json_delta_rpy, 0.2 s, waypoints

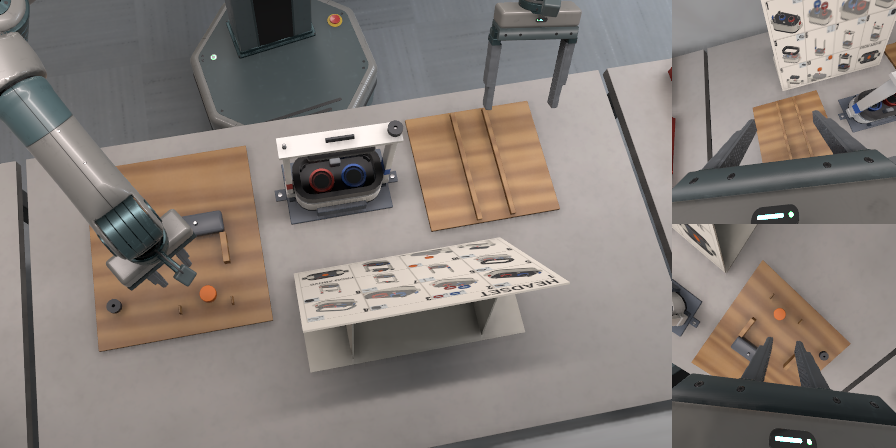R 724 -414 129, 0 0 -100, 38 -92 -1, 41. L 666 256 222, 55 -18 -82, -30 -95 0, 105. Camera 1052 -258 1218, -27 12 -95, 35 94 2

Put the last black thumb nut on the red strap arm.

{"right": {"position": {"x": -2.9, "y": -77.2, "z": -35.2}, "rotation": {"roll": -0.4, "pitch": -0.2, "yaw": 20.0}}, "left": {"position": {"x": 0.0, "y": 0.2, "z": -0.1}}}
